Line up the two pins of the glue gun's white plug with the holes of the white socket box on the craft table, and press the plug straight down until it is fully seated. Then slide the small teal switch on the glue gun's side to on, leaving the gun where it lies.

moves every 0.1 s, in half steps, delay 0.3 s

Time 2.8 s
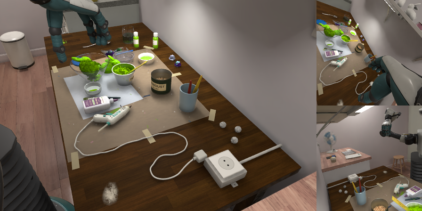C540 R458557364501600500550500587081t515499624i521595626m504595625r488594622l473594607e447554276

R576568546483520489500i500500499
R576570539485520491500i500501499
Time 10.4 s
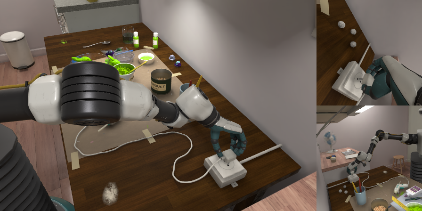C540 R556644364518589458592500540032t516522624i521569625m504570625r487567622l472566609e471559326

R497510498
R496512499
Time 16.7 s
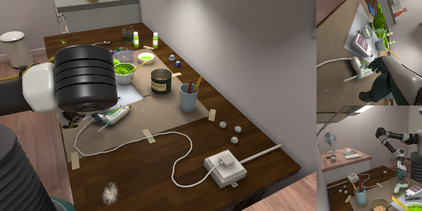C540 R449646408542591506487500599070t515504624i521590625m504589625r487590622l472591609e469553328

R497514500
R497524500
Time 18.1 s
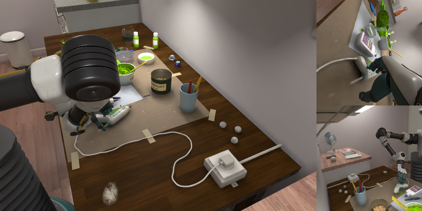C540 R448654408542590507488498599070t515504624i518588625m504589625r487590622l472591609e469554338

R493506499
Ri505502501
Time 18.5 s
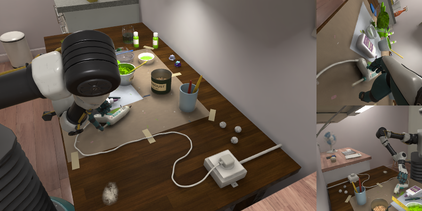C540 R446654408542590507488498599070t515504624i518588625m504589625r487590622l472591609e469553340

hold
Ri507503500
R496506499
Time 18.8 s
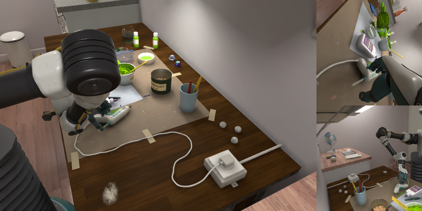C540 R446654408542590507488498599070t515504624i518588626m504589625r487590622l472591609e468553341

R496502499i507504500
R498494499i507503500
R500482500i504501500
R499464502i502500500
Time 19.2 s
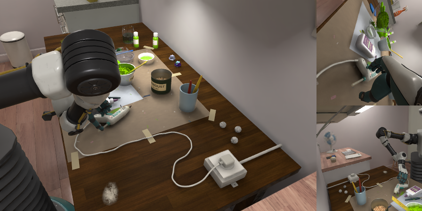C540 R446653408542590507488498599070t515504624i520589625m504589625r487590622l472591609e468553341

R498448503i497499500
R504434508i495498500
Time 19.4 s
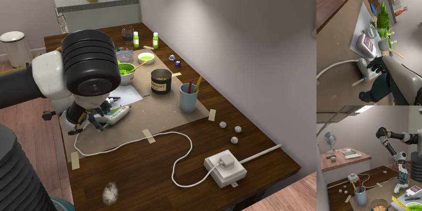C540 R446653408542591506488499599071t515504624i525591626m504589625r487590622l472591609e468552340

R511426516
R513426523
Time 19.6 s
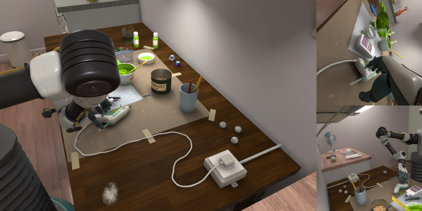C540 R446650409542591505488500599071t515504624i526591626m504589625r487590622l472591609e468551337

R512438524
R511454521
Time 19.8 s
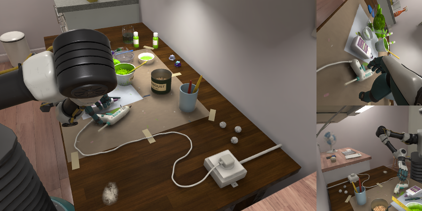C540 R447644409542591505488500599071t515504624i523590626m504589625r487590622l472591609e468549333

R509470515
R504482508
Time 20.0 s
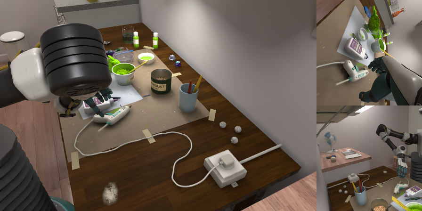C540 R448637411542591505488500599070t515504624i521590626m504589625r487590622l472591609e466544330

hold
R499496502
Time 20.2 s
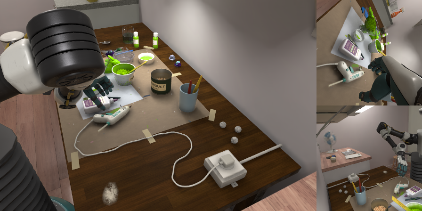C540 R450632414542591505488500599070t515504624i521589626m504589625r487590622l472591609e464540329

hold
hold
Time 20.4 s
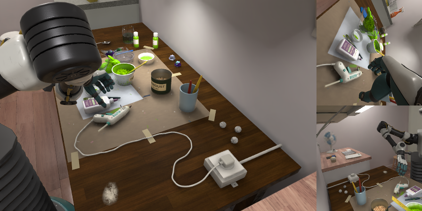C540 R451630415542591505488500599070t515504624i521589626m504589625r487590622l472591609e463538329

hold
hold
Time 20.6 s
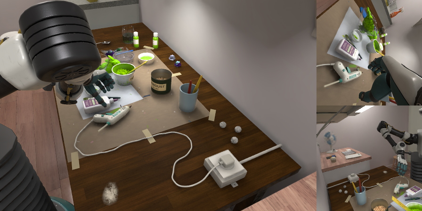C540 R451630415542591505488500599070t515504624i521589626m504589625r487590622l472591609e463538329

R496498499
hold
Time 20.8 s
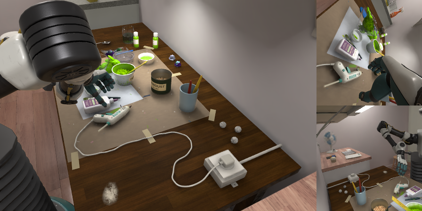C540 R451630415542591505488500599070t515504624i521589626m504589625r487590622l472591609e463538329

hold
hold
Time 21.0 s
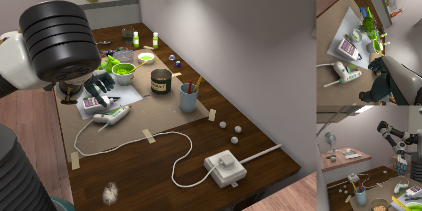C540 R451630415542591505488500599070t515504624i521589626m504589625r487590622l472591609e463538329

hold
hold
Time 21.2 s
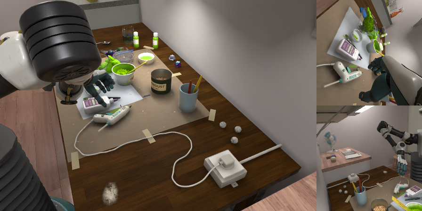C540 R451630415542591505488500599070t515504624i521589626m504589625r487590622l472591609e463538330

hold
hold
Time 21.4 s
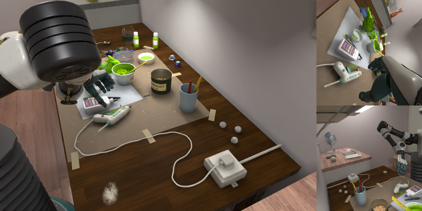C540 R451630415542591505488500599070t515504624i521589626m504589625r487590622l472591609e463538330

hold
hold
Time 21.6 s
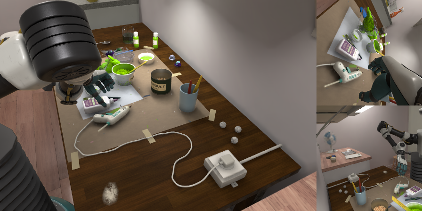C540 R451630415542591505488500599070t515504624i521589626m504589625r487590622l472591609e463538330

hold
hold
hold
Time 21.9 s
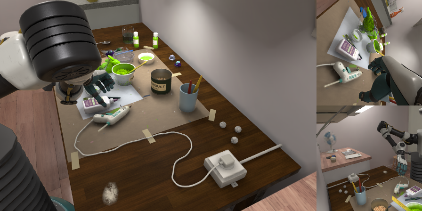C540 R451630415542591505488500599070t515504624i521589626m504589625r487590622l472591609e463538330

hold
hold
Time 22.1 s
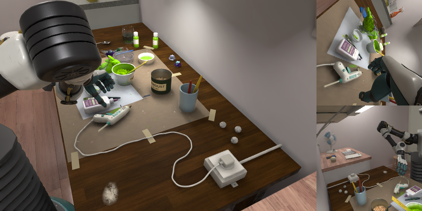C540 R451630415542591505488500599070t515504624i521589626m504589625r487590622l472591609e463538330

hold
hold
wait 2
